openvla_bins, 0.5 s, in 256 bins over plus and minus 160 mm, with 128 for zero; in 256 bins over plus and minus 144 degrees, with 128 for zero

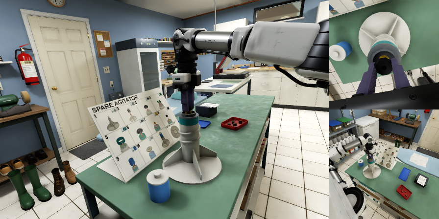R 85 -10 581, 8 95 29, 61 -28 74, 29. Base. Camera 403, -9 -95 -29

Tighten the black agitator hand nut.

128 128 128 133 182 144 56 128 128 128
